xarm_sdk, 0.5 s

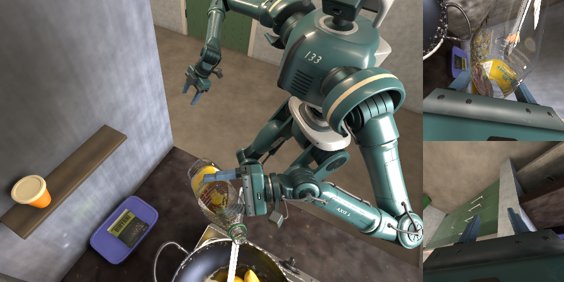R 414 -240 155, 43 -2 -90, -31 93 -17, 60. L 465 308 345, 96 -22 -18, 4 -50 87, 81. Camera 544 565 896, -17 -59 -79, -97 26 2
right.set_servo_cartesian([414.1, -240.0, 154.6, -169.3, 23.2, -157.3])
right.set_gripper_position(466)
left.set_servo_cartesian([465.1, 308.3, 345.1, 101.6, -28.0, 71.4])
left.set_gripper_position(627)

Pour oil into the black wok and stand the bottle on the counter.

right.set_servo_cartesian([413.9, -240.2, 154.2, -169.4, 23.2, -157.3])
left.set_servo_cartesian([502.4, 205.1, 330.8, 111.9, -46.2, 62.8])
left.set_gripper_position(568)
